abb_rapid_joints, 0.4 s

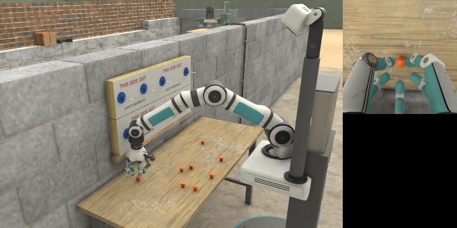R joints -28 52 69 -7 56 -4, 677 294 60, 10 -7 -99, 81 59 4, 42, tips 0 -29 147, 27 -9 146, 17 23 147, -17 23 147, -27 -9 146. Torso joints 454. Base. Camera -205 1345 882, 50 -79 -35, -85 -53 -2
MoveAbsJ [-27.7,51.9,69.4,-7.4,55.8,-4.3], vmax, fine, tool0;
g_MoveTo 41.9;
Set_thumb [0.0,-29.0,146.6];
Set_index [27.3,-8.8,146.5];
Set_middle [17.1,23.4,146.6];
Set_ring [-16.9,23.4,146.7];
Set_little [-27.1,-8.7,146.4];
Set_torso [453.5];
Set_base [0.0,0.0,0.0];

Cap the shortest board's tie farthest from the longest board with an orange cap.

MoveAbsJ [-27.7,55.1,69.1,-7.7,53.0,-3.4], vmax, fine, tool0;
g_MoveTo 28.4;
Set_thumb [0.0,-21.1,146.7];
Set_index [20.3,-6.4,146.6];
Set_middle [12.8,17.7,146.7];
Set_ring [-12.5,17.4,146.8];
Set_little [-21.5,-7.3,146.4];
Set_base [0.1,-0.1,0.0];
